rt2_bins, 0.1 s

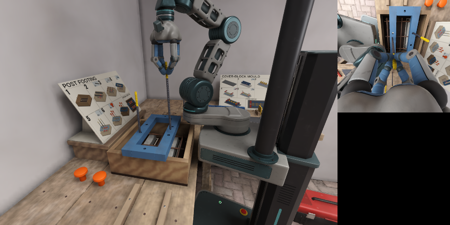R 296 161 405, 0 -1 -100, 88 -48 1, 2, tips 0 -12 156, 13 0 157, 0 9 157, -8 0 157. Base. Camera 3 673 470, 46 -81 -37, -87 -48 -3

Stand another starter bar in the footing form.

0 127 128 128 128 128 128 255 128 128 128 128 128 128 128 128 128 128 128 128 128 128 128
